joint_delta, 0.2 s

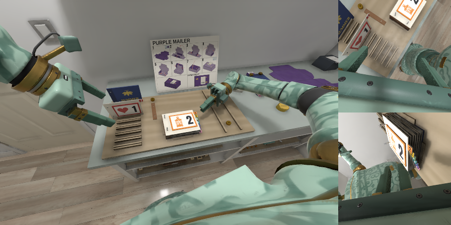R joints 63 66 -74 77 -64 108 -49, 420 -301 105, -27 91 -31, 0 -32 -95, 16. L joints 121 44 -96 121 130 -73 16, 415 67 267, 8 -46 -88, -99 -17 0, 110. Torso joints 295. Base. Head -21 51. Camera 154 -28 504, 58 -22 -78, -36 -93 0

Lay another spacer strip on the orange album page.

R598463473583377386722500 L498500499500498501499500 T501 B500500500
